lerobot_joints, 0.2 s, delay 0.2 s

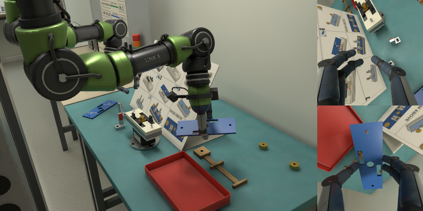R joints -11 -6 99 -21 -104 -49, 437 -167 144, 24 21 -95, 47 83 30, 51, tips 0 -34 145, 12 34 147, -12 34 146. L joints 26 -17 102 5 -109 -62, 321 231 132, 26 -58 -77, -81 30 -50, 25, tips 0 11 146, 12 -40 147, -12 -23 147. Torso joints 831. Base. Camera 88 -821 584, 28 85 -45, 93 -35 -7
{"right_j1.pos": -11.2, "right_j2.pos": -5.9, "right_j3.pos": 99.0, "right_j4.pos": -20.9, "right_j5.pos": -103.7, "right_j6.pos": -49.4, "right_grip.pos": 40, "right_thumb_x.pos": 0.0, "right_thumb_y.pos": -33.5, "right_thumb_z.pos": 144.9, "right_index_x.pos": 11.5, "right_index_y.pos": 34.1, "right_index_z.pos": 146.6, "right_middle_x.pos": -11.5, "right_middle_y.pos": 34.1, "right_middle_z.pos": 146.2, "left_j1.pos": 26.3, "left_j2.pos": -16.6, "left_j3.pos": 102.2, "left_j4.pos": 5.0, "left_j5.pos": -109.4, "left_j6.pos": -61.6, "left_grip.pos": 20, "left_thumb_x.pos": 0.0, "left_thumb_y.pos": 11.0, "left_thumb_z.pos": 145.7, "left_index_x.pos": 11.5, "left_index_y.pos": -40.5, "left_index_z.pos": 146.9, "left_middle_x.pos": -11.5, "left_middle_y.pos": -22.7, "left_middle_z.pos": 146.8, "t1.pos": 831.2, "forward.pos": 0.0, "left.pos": 0.0, "turn_left.pos": 0.0}

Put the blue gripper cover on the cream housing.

{"right_j1.pos": -21.5, "right_j2.pos": -12.1, "right_j3.pos": 106.4, "right_j4.pos": -25.8, "right_j5.pos": -92.5, "right_j6.pos": -70.6, "right_grip.pos": 28, "right_thumb_x.pos": 0.0, "right_thumb_y.pos": -17.0, "right_thumb_z.pos": 141.0, "right_index_x.pos": 11.5, "right_index_y.pos": 20.4, "right_index_z.pos": 143.7, "right_middle_x.pos": -11.5, "right_middle_y.pos": 20.4, "right_middle_z.pos": 143.4, "left_j1.pos": 26.2, "left_j2.pos": -16.5, "left_j3.pos": 102.2, "left_j4.pos": 5.0, "left_j5.pos": -109.4, "left_j6.pos": -61.6, "left_grip.pos": 20, "left_thumb_x.pos": 0.0, "left_thumb_y.pos": 11.5, "left_thumb_z.pos": 146.1, "left_index_x.pos": 11.5, "left_index_y.pos": -40.6, "left_index_z.pos": 146.9, "left_middle_x.pos": -11.5, "left_middle_y.pos": -22.1, "left_middle_z.pos": 147.4, "t1.pos": 831.2, "forward.pos": 0.1, "left.pos": 0.0, "turn_left.pos": 0.0}
